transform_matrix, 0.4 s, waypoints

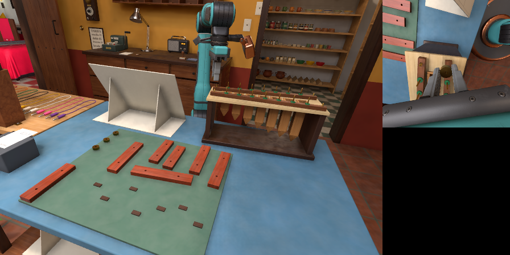R 496 27 1038, 0 0 -100, -99 -15 0, 24. Base. Camera 1351 -55 1248, -88 -1 -47, -3 100 4
matrix: 0.147 -0.989 0.002 0.496 -0.989 -0.147 -0.003 0.027 0.003 -0.002 -1.000 1.038; gripper: 0.024
base: 0.000 0.000 0.000

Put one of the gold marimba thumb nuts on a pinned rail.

matrix: 0.184 -0.983 -0.001 0.491 -0.983 -0.184 0.004 0.038 -0.004 0.001 -1.000 1.031; gripper: 0.018
